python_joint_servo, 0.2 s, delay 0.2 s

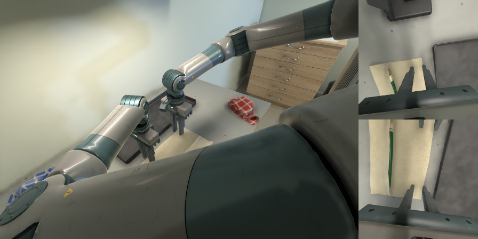R joints 67 14 -93 90 -112 82 -11, 562 10 801, 0 0 -100, 100 -2 0, 28. L joints 62 38 -85 101 66 -82 -28, 566 198 803, 0 0 -100, 100 -2 0, 28. Torso joints 775. Base. Camera 194 431 1378, 48 -56 -67, -79 -61 -5
right.servo_j([1.173, 0.237, -1.628, 1.562, -1.963, 1.423, -0.190])
right.gripper.move(0.028)
left.servo_j([1.082, 0.671, -1.486, 1.760, 1.148, -1.424, -0.485])
left.gripper.move(0.028)
torso.move(0.775)
base.move(0.000, 0.000, 0.000)

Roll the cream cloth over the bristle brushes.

right.servo_j([1.158, 0.256, -1.601, 1.572, -1.975, 1.442, -0.011])
left.servo_j([1.061, 0.679, -1.454, 1.757, 1.142, -1.437, -0.309])
left.gripper.move(0.031)
